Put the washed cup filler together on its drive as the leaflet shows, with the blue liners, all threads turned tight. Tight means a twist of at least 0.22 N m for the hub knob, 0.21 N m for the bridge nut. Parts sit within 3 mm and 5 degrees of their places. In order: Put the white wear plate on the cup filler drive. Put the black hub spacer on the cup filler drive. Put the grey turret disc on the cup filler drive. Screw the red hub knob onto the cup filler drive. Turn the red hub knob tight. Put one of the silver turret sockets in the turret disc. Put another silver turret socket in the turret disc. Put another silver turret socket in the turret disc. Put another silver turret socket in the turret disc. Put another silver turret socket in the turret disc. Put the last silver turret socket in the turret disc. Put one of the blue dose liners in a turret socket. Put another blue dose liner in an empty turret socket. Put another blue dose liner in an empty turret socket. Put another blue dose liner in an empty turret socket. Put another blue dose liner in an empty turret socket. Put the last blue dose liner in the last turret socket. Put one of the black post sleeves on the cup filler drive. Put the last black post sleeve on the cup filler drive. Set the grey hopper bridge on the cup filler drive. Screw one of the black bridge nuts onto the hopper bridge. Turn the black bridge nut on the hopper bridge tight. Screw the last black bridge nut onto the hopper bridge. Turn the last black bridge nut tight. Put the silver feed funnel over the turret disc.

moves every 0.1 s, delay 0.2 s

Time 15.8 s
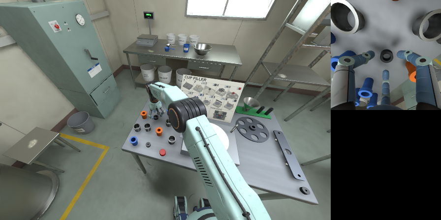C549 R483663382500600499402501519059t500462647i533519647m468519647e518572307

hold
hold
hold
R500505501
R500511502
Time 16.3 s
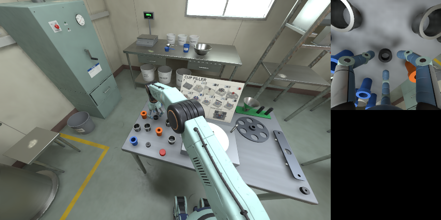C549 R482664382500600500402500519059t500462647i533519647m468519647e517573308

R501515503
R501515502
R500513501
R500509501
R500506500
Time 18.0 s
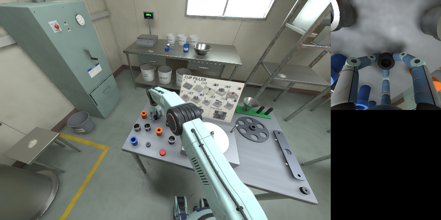C549 R482672383500600500402500519035t500475646i523513646m478512646e517579309

R500496500
R500490500
R504483495i471482481
R512477489
R521473481
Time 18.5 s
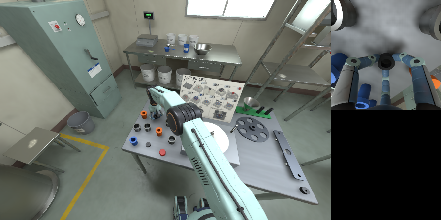C549 R482670383500600500402500519032t500477645i521513646m479512645e517575308

R528474473
R533476468
R535479467
R537481466499501499500
R537483466
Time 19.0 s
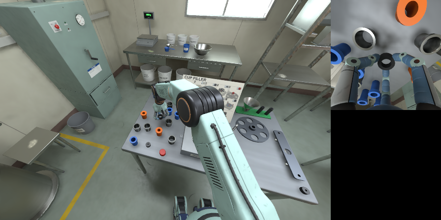C549 R494658372500600501402499519032t500477645i522513646m479512645e525553302

R537483467
R539482469
R541481472499501500500
R543481475
R543481478
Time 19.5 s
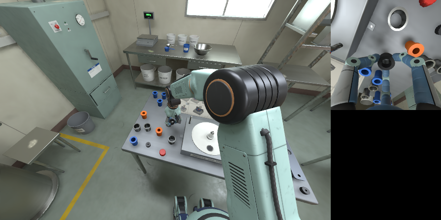C549 R514648354500600501402500520032t500477645i522513646m479512645e537531288

R544481481
R546481484
R547481486
R547482486499501499500
R548485486m529484482
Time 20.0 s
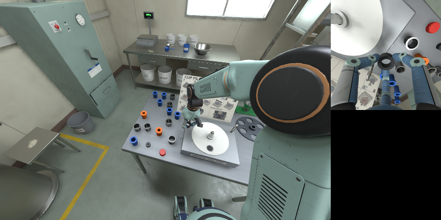C549 R537637343499600500402499520032t500477645i522512646m479512645e548519275

R547491486
R545498486
R536504487
R525509490
R514508494500501499500
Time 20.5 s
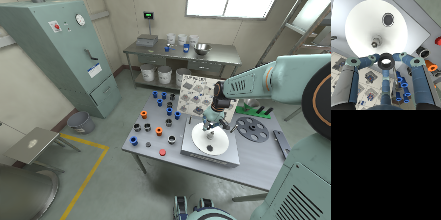C549 R565631334499600500402499521032t500477645i522512646m479512645e557514265

R505504497
hold
hold
R500500501
hold
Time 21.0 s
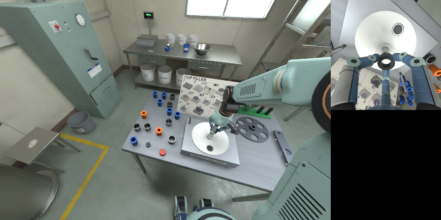C549 R570634331500600500402500522032t500477645i522512646m479512645e558514265

hold
R501501500
R501502500499500500500
R501503501498500500500
R501503501498500500500
R501504500
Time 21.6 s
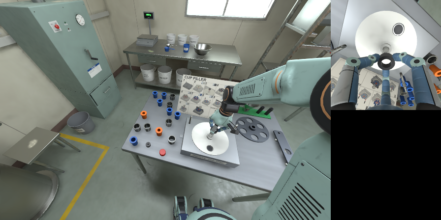C549 R570634332500600499402500522032t500477645i522512646m479512645e558515266

R500506500
R500508500
R500509500
R500511500
R500514500
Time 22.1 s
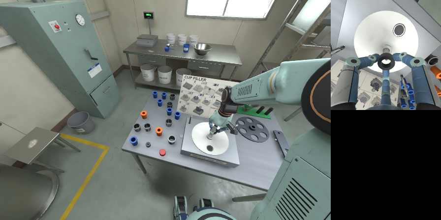C549 R571637332500600497402501522032t500477645i522512646m479512645e559516269

R500516500i470482480m529484483
R500516500
R500515500
R500514500
R500512500
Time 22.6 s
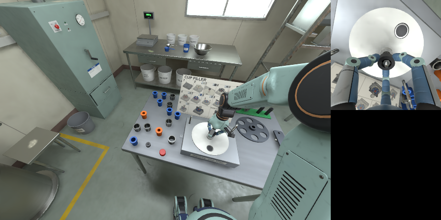C549 R571645332500600497402501522032t500477645i522512646m479512645e559519273

R500508500
R500504500
hold
hold
Rt500518492i477485486m523488488
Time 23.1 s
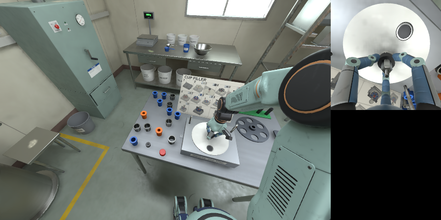C549 R571650332500600497402501522032t500477645i522512646m479512646e560521277

R500499500t500506498i491495497m508496497
Rt500499500i501500500m499500500
R500498500t500497500i502502500m497501500
R500494500t500496500i504502500m496502500
R500488500t500486500i512507500m488507500
R501479501i511506500
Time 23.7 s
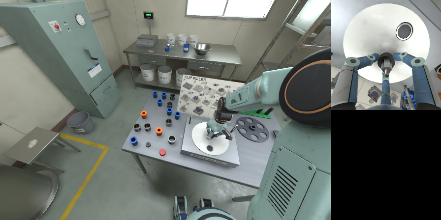C549 R571649331500600497402501522038t500474646i524514646m477513646e560520276

R504470503t500491500i507504500m492505500
R514465511m497502500
R525468519
R534482526
R540496531500500500500
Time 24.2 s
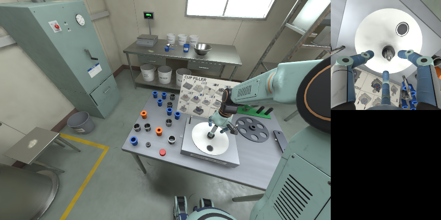C548 R574637334500600498403501522063t500461646i534520646m466520646e560517270

R542506533
R542511533501500500500
R541513532
R542514531
R544516527
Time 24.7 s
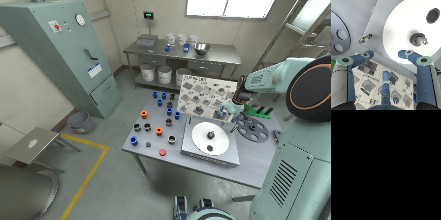C549 R594634350499600498403500522063t500460646i534520646m466520646e569525281

R546517523501501499500
R548518516
R549519509
R550520501502500499500
R549521494
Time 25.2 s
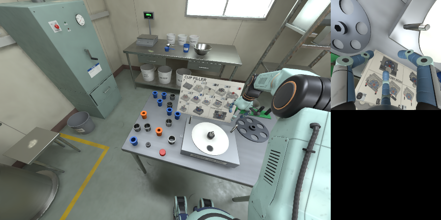C549 R619643362499600498403500523063t500460646i534520646m466520646e582542293

R548521489
R548521488
R546520490
R542519494
R533516498
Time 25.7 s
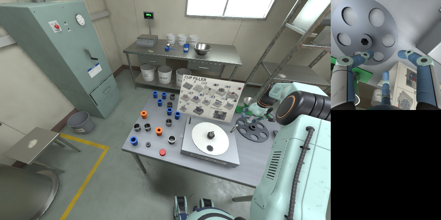C549 R648655359500600499403500523063t500460646i534520646m466520646e600560295

R523512501501501500500
R511506501
R503502501
R500500500500500499500
hold
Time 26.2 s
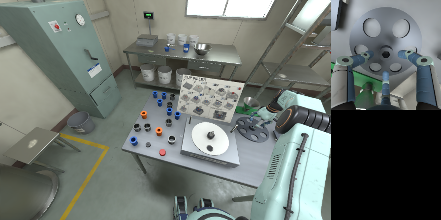C549 R660661358499600500403499524063t500460646i534520646m466520646e606570295

hold
R500505499
R500511498
R500516498
R500516499
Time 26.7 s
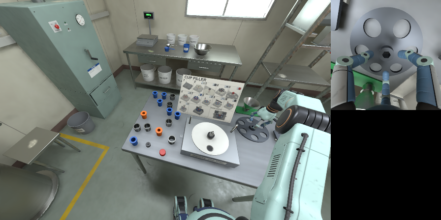C549 R661663357500600500403500524063t500460646i534520646m466520646e607570296

R500514500
R500510500
R500505500
hold
R500500500
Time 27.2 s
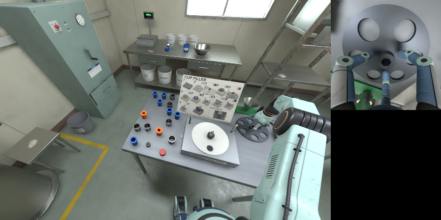C549 R661669357500600500403500524063t500460646i534520646m466520646e607573296

hold
Rt500505500i495497500m505497500
Rt500511500i490494500m510494500
Rt500511500i490494500m510494500
Rt500511500i490494500m510494500
Rt500502500i496498499m504498499
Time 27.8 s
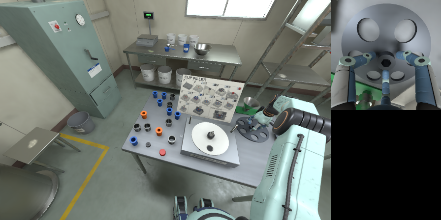C549 R661670357500600500403500524045t500470646i527515646m473515646e607573296

Rt500509496i486492493m512493494
Rt500518491i475486486m523487487
R500500500t500517492i477487487
R500498500t500519492i474486486m524487487
R500492500t500521491i472484484m527485485
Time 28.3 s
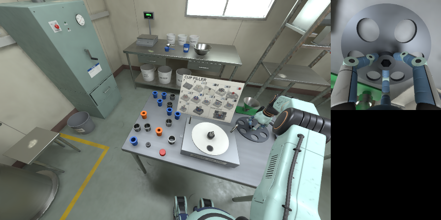C549 R661670357500600500403500524038t500473645i524514646m477513645e607573296

R500484500t500522489i470483482m528484483
R500470500
R499458499
R499449499
R498446499
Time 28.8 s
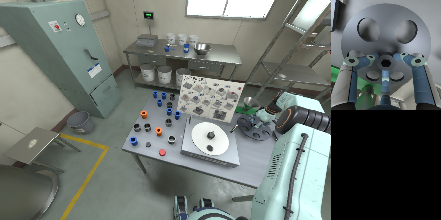C549 R660662357500600500403500524037t500474645i524514646m477513645e606570295

R494445498
R488446496
R476452492
R465460489
R456472487t500521490i471482482m529486483
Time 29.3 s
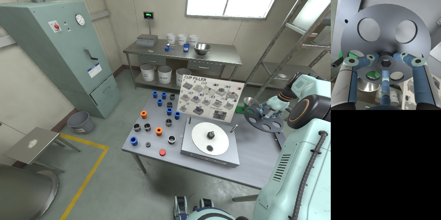C549 R655632355500600500403500524037t500474645i523514646m477513645e599550290

R451482486
R449490485
R448493485
R448495484
R448494484
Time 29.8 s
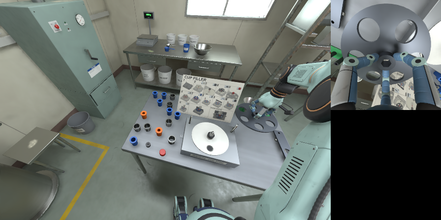C549 R629623348501600500403501524037t500474645i524514646m477513645e582529280

R447494485
R447494485
R448495485
R448496485
R448500485
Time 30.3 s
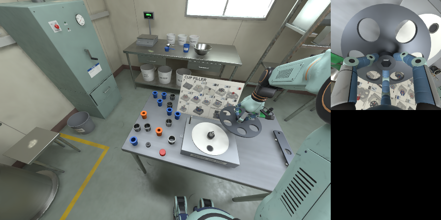C549 R603621341501600500403501524037t500474645i524514646m477513645e570519271

R450506485
R454513487
R460519489
R472520492
R483517495
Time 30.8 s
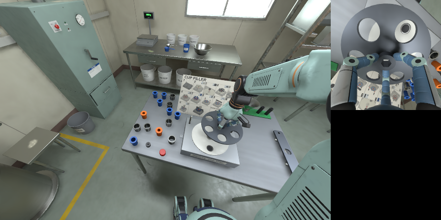C549 R577625333501600500403501524037t500474645i524514646m477513645e560513263

R492508498
hold
hold
hold
hold
hold
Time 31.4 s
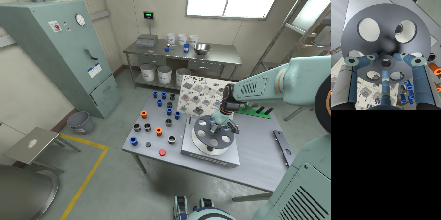C549 R570632332500600500403500524037t500474645i524514646m477513645e558514264

R502500499500499501500
R503503499500498501500
R502504500
R500505500
R499505500
R499506500
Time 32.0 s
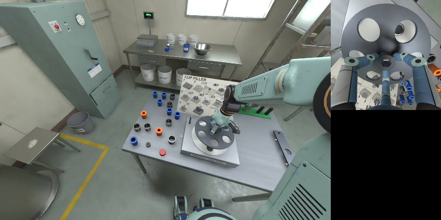C549 R571633331499600500402499522037t500474645i524514646m477513645e558514265

R500508500501499500500
R500511499
R500512500
R500511500
R500508500500499500500
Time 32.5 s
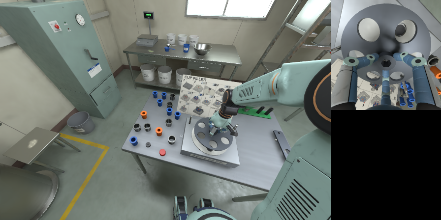C549 R571638331499600500402499521037t500474645i524514646m477513645e559516268

R500506499
hold
R500499500
hold
hold
